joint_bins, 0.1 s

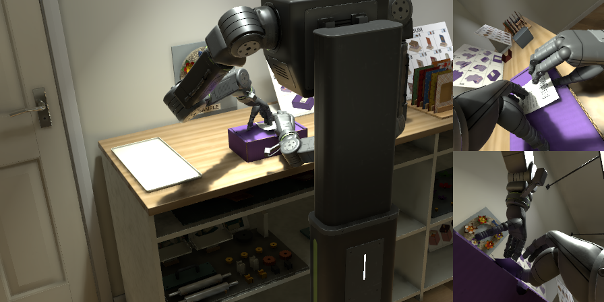R joints -12 -1 -41 81 54 64 -60, 419 -36 942, 90 -20 -38, 37 -11 92, 22, tips 14 21 105, 18 54 105, 4 56 105, -11 54 102, -23 55 92. L joints 40 25 -64 91 56 -60 -20, 465 5 930, -2 7 -100, -30 95 7, 81, tips 12 10 103, 18 -88 104, 5 -87 105, -11 -89 102, -24 -87 86. Torso joints 882. Base. Camera -1139 696 1597, 87 -30 -40, -36 -93 -7

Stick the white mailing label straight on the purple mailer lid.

125 128 127 131 127 128 127 73 128 128 128 128 128 128 128 128 128 128 128 128 128 129 128 128 128 128 128 128 128 128 254 128 128 128 128 128 128 128 127 128 128 128 128 128 128 128 128 128 128 128
